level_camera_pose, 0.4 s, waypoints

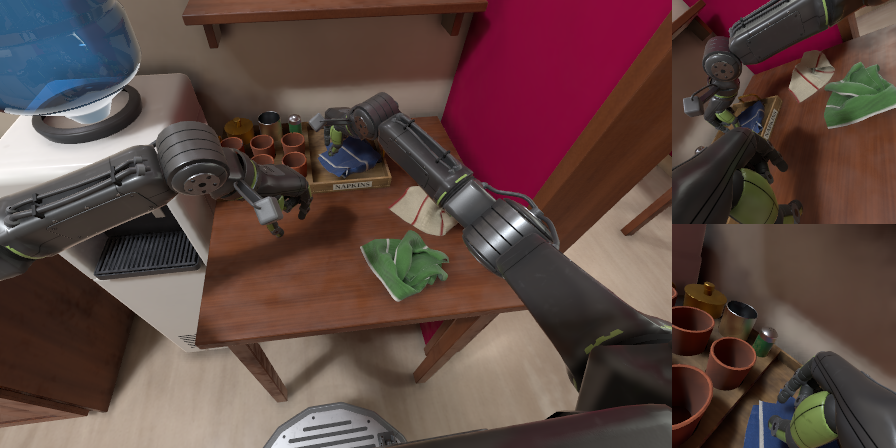R -15 487 617, -22 96 16, -29 -22 93, 7, tips 15 31 124, 15 62 125, 6 44 74, -10 40 66, -22 40 60. L -79 431 339, 0 100 -1, -67 -1 -74, 22, tips 15 -21 124, 15 -73 125, 6 -43 74, -10 -40 66, -21 -39 60. Base. Head -8 52. Camera 536, 0 79 61, 100 0 0
R496622404478596516471478593007t500500500i500500500m500500500r500500500l500500500 L480608335500600499433499426022t500500500i500500500m500500500r500500500l500500500 B500500500 E500500

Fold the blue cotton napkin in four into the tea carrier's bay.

R497622402493600504448493585013t500495500i500505500 Li499500500l501499499
